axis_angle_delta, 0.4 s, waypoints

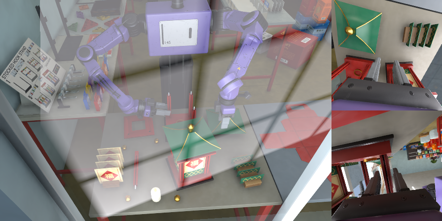R 427 -80 89, -1 97 -25, -100 -1 0, 36. L 620 155 182, 0 0 -100, 100 1 0, 36. Base. Camera 1348 -94 971, -72 0 -69, 4 100 -4

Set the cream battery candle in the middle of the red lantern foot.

right position: 0.6 -4.6 1.4; rotation: -1.00 0.07 -0.01 2.2
left position: 0.0 0.0 0.0
